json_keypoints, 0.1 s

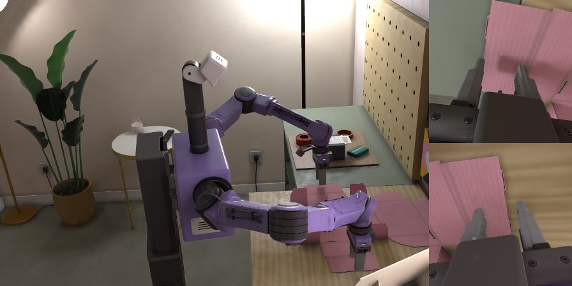R 491 -276 40, 1 8 -100, -9 -99 -8, 44. L 538 241 40, 0 -8 -100, -9 -99 8, 44. Base. Camera -7 -1486 1063, 7 90 -42, 99 -11 -8
{"right": {"points": [490.2, -285.6, 159.6, 494.1, -244.2, 42.6, 488.1, -308.2, 37.5]}, "left": {"points": [538.6, 250.7, 160.0, 535.1, 209.3, 42.9, 540.9, 273.4, 37.8]}, "base": [0.0, 0.0, 0.000]}

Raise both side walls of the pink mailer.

{"right": {"points": [485.7, -275.6, 134.0, 490.3, -234.3, 16.8, 483.2, -298.2, 11.8]}, "left": {"points": [544.6, 258.0, 133.9, 540.1, 216.6, 16.8, 547.3, 280.5, 11.7]}}
